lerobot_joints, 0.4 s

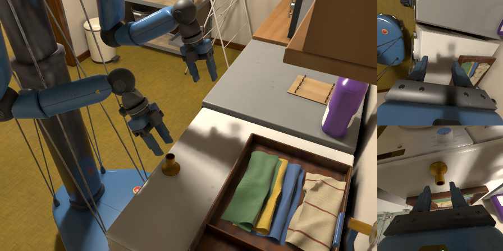R joints -37 -16 119 -19 -77 37, 400 -67 943, 53 -1 -85, 1 100 0, 46. L joints -1 -12 134 0 -101 -90, 406 212 1022, 34 0 -94, 94 -1 34, 60. Torso joints 795. Base. Camera 760 -614 1610, -33 66 -67, 89 45 0
{"right_j1.pos": -36.7, "right_j2.pos": -16.4, "right_j3.pos": 118.8, "right_j4.pos": -19.3, "right_j5.pos": -76.6, "right_j6.pos": 37.3, "right_grip.pos": 49, "left_j1.pos": -0.8, "left_j2.pos": -12.3, "left_j3.pos": 133.9, "left_j4.pos": -0.3, "left_j5.pos": -101.5, "left_j6.pos": -89.7, "left_grip.pos": 64, "t1.pos": 794.7, "forward.pos": 0.0, "left.pos": 0.0, "turn_left.pos": 0.0}

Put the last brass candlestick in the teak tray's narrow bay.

{"right_j1.pos": -36.4, "right_j2.pos": -16.2, "right_j3.pos": 117.7, "right_j4.pos": -19.1, "right_j5.pos": -75.8, "right_j6.pos": 37.3, "right_grip.pos": 49, "left_j1.pos": -0.7, "left_j2.pos": -12.2, "left_j3.pos": 133.9, "left_j4.pos": -0.3, "left_j5.pos": -101.5, "left_j6.pos": -89.7, "left_grip.pos": 64, "t1.pos": 794.7, "forward.pos": 0.0, "left.pos": 0.0, "turn_left.pos": 0.0}
